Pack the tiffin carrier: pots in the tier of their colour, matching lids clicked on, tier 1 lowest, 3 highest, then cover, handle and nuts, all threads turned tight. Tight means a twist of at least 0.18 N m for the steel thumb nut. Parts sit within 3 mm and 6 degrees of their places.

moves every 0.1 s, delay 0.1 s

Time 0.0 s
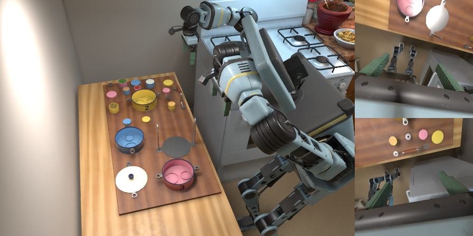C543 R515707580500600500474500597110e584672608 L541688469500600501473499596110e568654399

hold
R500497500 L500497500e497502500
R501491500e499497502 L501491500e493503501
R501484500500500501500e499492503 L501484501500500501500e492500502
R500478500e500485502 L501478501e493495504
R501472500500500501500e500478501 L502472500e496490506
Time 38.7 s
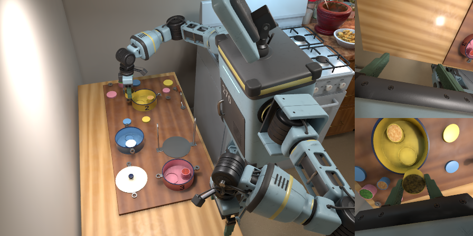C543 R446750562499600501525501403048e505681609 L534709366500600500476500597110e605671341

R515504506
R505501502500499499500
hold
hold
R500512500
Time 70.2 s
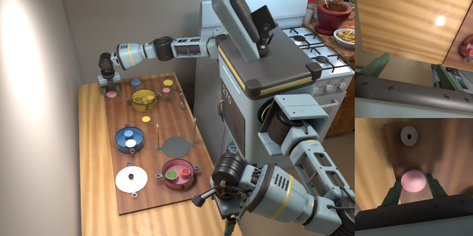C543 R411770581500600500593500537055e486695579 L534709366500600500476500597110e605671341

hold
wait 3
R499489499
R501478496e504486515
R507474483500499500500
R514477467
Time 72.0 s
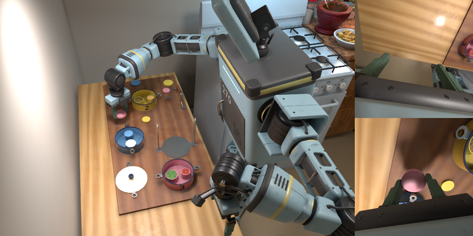C543 R435754517499600500560500580055e483690577 L534709366500600500476500597110e605670341

R522497442500480500500e488502467
R523496442500479499500e489502465
R524495443499479500500e490501464
R527496445499479500500e492500463
R530496446500479500500
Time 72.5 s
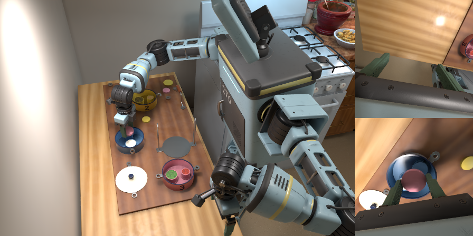C543 R447752489500600500528500596055e478691557 L534709366500600500476500597110e605671341

R532495447500479500500
R536496449500480500500
R539496452500481500500
R542496455500483500500e502498462
R544497457499486500500e504498462
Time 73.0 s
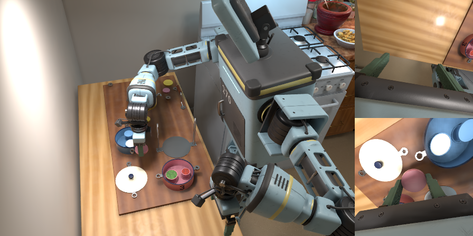C543 R469750459500600500487500599055e478691535 L534709366500600500476500597110e605671341

R545498459499489500500
R544502461500493500500
R534508469500496500500
R521514481
R509513492
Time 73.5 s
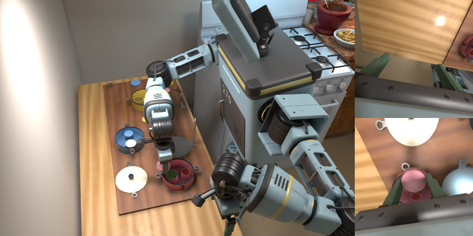C543 R489751441499600500475500597055e483694518 L534709366500600500476500597110e605670341

R502507498
hold
hold
R501500501
R505500502
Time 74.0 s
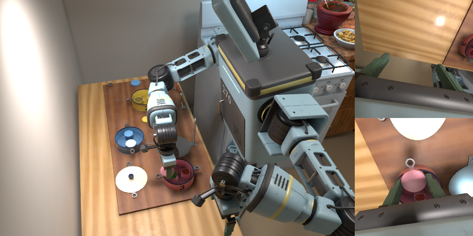C543 R490754440500600500475500597055e484695517 L534709366500600500476500597110e605671341

R508501503
R509503503
R507506502
R505508501
R503509501
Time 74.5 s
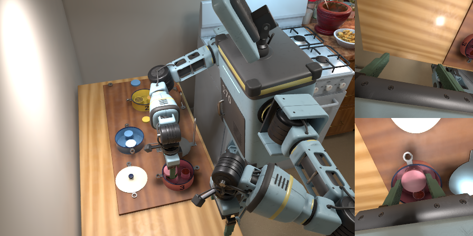C543 R494757441500600500475500597055e484697518 L534709366500600500476500597110e605671341

R501510500
R500510500
R501509500e500501499
R500509500
R499509500
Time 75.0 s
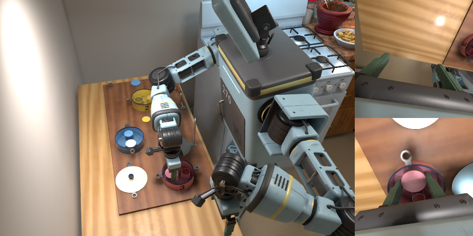C543 R495761442499600500475500597055e485699518 L534709366500600500476500597110e605671341

R500509500
R500511500
R500514500
hold
hold
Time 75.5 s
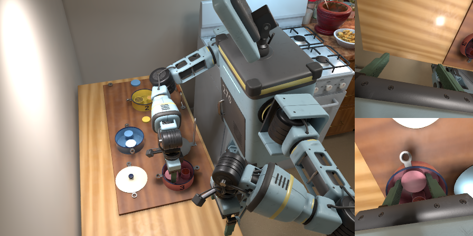C543 R495764441499600500476500597056e485700518 L534709366500600500476500597110e605671341

R500503500
R500498500
R500494500
R500490500
R500492501
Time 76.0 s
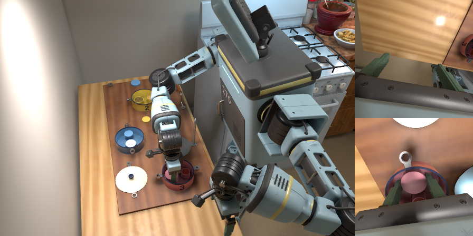C543 R495762441500600500475500597055e485699518 L534709366500600500476500597110e605671341

hold
R500500500
hold
hold
hold
R500505499
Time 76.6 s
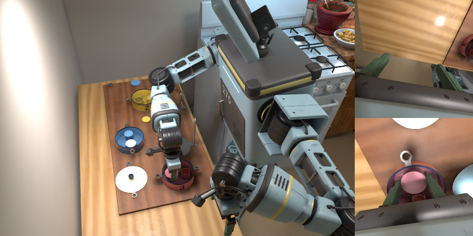C543 R495761442499600500475500597055e485699518 L534709366500600500476500597110e605671341

R501510499
R501508500
R500503500500499500510
R500500500
hold
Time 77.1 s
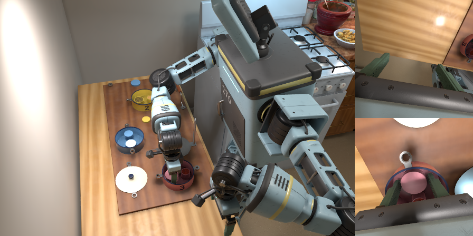C543 R495764441499600500475500597065e485700518 L534709366500600500476500597110e605671341

hold
R500498500
R500488500
R498476501
R489465510e490479511
R477463520500501500495
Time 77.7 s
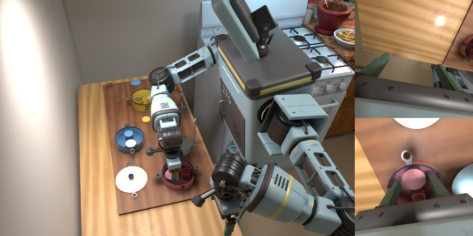C543 R493754443499600500475500597065e483695520 L534709366500600500476500597110e605671341

R465475531
R457491539
R453499543
R454501544500498500500
R459503546500488500500e497493541
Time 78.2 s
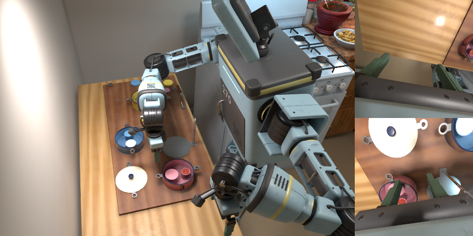C543 R472748461500600499475500597060e478691541 L534709366500600500476500597110e605671341

R466504548500477500500
R475504545501467501500
R483504541501459501500
R490503538501455501500
R494503537500455500500e506493532
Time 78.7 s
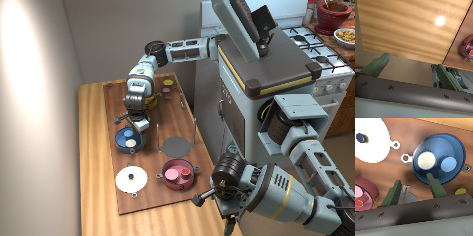C543 R457750485500600500427500569060e478688561 L534709366500600500476500597110e605671341

R497504536500455500500e507493532
R500504537501455500500e509494532
R504504537501455500500e511496532
R505503537500455500500e513495532
R506505537500455500500e515495532
